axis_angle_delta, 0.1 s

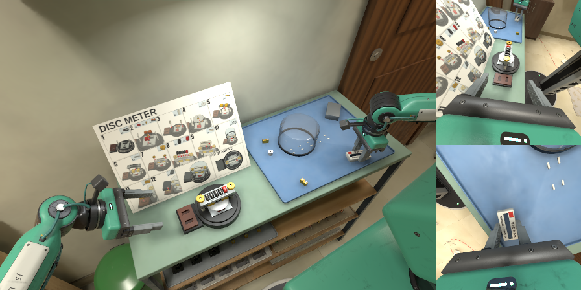R 387 -404 24, 0 0 -100, 93 -36 0, 33. L 476 280 158, -6 -82 -57, -100 8 0, 88. Base. Camera 109 242 763, 59 -26 -76, -48 -87 -7

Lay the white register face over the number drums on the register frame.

right position: 0.1 0.2 1.5; rotation: 0.01 0.12 -0.99 0.5; gripper: 0.0
left position: 0.0 0.0 0.0
base: 0.0 0.0 0.0
